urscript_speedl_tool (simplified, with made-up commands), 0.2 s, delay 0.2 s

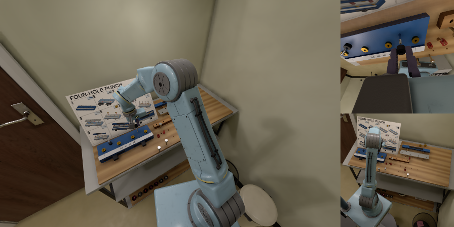R -203 533 437, 5 100 -7, 86 0 52, 16. Head -12 45. Camera 642, 0 71 71, 100 0 0

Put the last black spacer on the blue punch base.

speedl(in_tool([0.001, -0.003, 0.029, -0.05, -0.02, 0.00]), a=5)
rq_move(255)
set_head([0.00, 0.00])
